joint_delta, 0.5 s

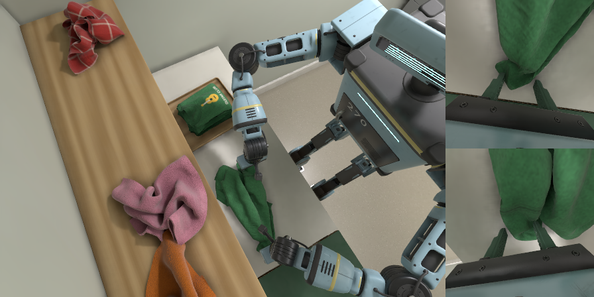R joints 95 32 -103 102 -109 72 -12, 435 -129 25, 0 1 -100, 100 -6 0, 55. L joints 86 33 -86 83 -109 77 -42, 526 195 21, 0 -1 -100, -100 5 0, 60. Torso joints 451. Base. Camera 679 77 1044, -17 -30 -94, -88 47 0

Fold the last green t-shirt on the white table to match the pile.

R492496497490494493497500 L493496498490496492496500 B500500500
